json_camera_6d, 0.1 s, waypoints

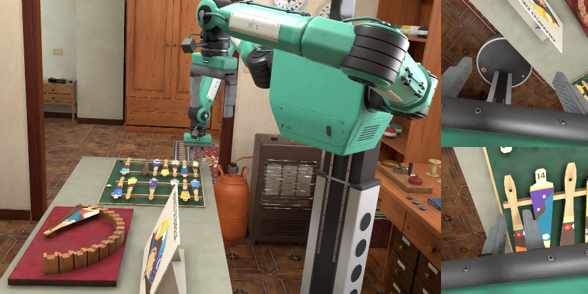R -102 65 1950, -7 96 28, -99 -5 -10, 23. L -23 -94 1099, -7 96 27, -66 -25 70, 110. Base. Camera 672, 7 -96 -27
{"right": {"position": [-0.102, 0.065, 1.950], "rotation": [0.078, 0.285, -0.955, -0.994, -0.047, -0.095], "gripper": 0.023}, "left": {"position": [-0.023, -0.094, 1.099], "rotation": [-0.744, 0.132, -0.655, -0.664, -0.251, 0.704], "gripper": 0.110}, "base": [0.000, 0.000, 0.000]}

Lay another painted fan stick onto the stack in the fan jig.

{"right": {"position": [-0.103, 0.084, 1.957], "rotation": [0.079, 0.288, -0.954, -0.995, -0.042, -0.095], "gripper": 0.023}, "left": {"position": [-0.023, -0.094, 1.099], "rotation": [-0.744, 0.133, -0.655, -0.664, -0.249, 0.705], "gripper": 0.110}, "base": [0.000, 0.000, 0.000]}
